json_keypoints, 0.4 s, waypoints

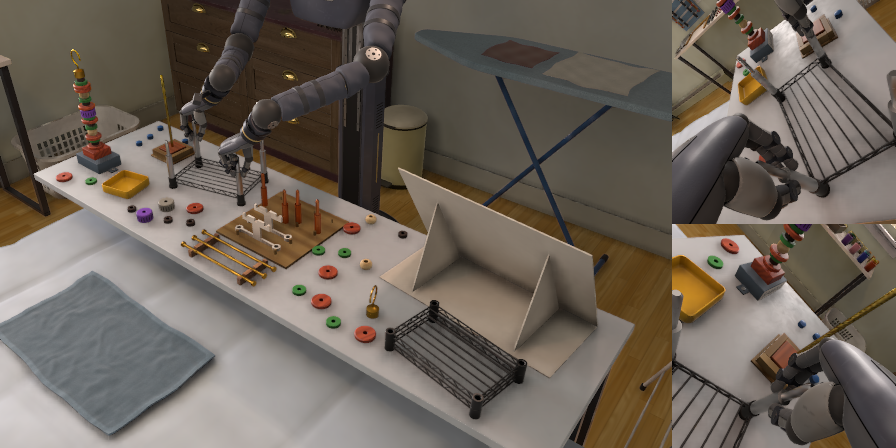R 553 -121 101, 0 0 -100, 24 -97 0, 9, tips 16 35 123, 24 60 124, 6 59 125, -9 41 57, -21 40 52. L 625 131 102, 0 0 -100, -27 96 0, 9, tips 16 -34 124, 24 -58 125, 6 -59 125, -10 -42 57, -22 -41 52. Base. Camera 1665 1277 982, -65 -51 -57, -62 79 0
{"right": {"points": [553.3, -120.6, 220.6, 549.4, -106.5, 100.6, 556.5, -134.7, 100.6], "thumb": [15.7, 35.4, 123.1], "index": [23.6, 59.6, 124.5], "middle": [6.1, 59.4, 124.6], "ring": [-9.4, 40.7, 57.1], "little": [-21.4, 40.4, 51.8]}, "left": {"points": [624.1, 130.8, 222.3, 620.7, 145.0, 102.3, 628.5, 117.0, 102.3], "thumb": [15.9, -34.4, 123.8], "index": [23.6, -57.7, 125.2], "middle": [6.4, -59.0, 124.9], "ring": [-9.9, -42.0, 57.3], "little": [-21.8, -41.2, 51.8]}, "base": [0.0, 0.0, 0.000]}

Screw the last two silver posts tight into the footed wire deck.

{"right": {"points": [552.1, -120.8, 220.6, 549.9, -110.9, 100.6, 554.1, -130.4, 100.5], "thumb": [16.7, 53.3, 116.2], "index": [21.6, 49.6, 121.5], "middle": [6.1, 50.4, 120.6], "ring": [-10.0, 43.3, 55.6], "little": [-21.4, 41.6, 50.6]}, "left": {"points": [624.2, 131.1, 222.3, 622.4, 140.8, 102.3, 626.9, 121.3, 102.4], "thumb": [14.8, -37.5, 122.9], "index": [23.4, -54.8, 124.3], "middle": [5.7, -57.0, 123.8], "ring": [-9.9, -42.6, 55.9], "little": [-21.6, -41.4, 51.5]}, "base": [0.1, 0.0, 0.000]}
